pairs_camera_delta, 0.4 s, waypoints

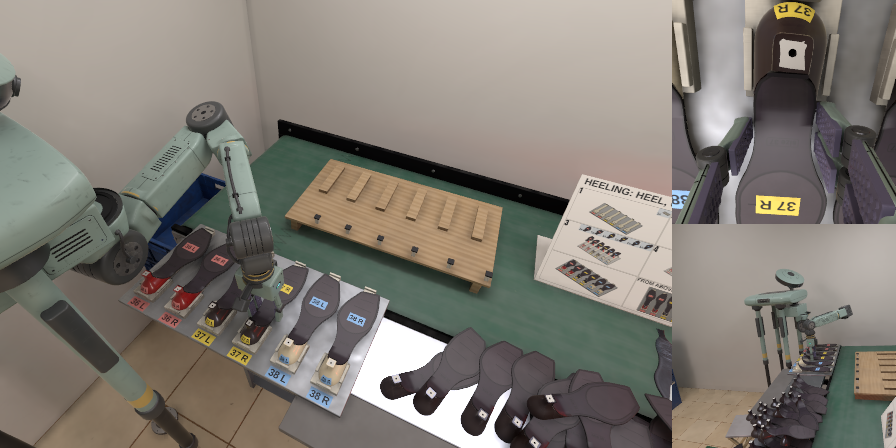R -160 198 817, -3 71 71, -93 -28 24, 50. Base. Camera 783, 3 -71 -70

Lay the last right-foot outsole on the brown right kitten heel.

position x=-1 y=-1 z=+0 rotation rx=-0.2 ry=-0.3 rz=+0.3 grip=+15 | base forward=+0 left=+0 turn_left=+0.0
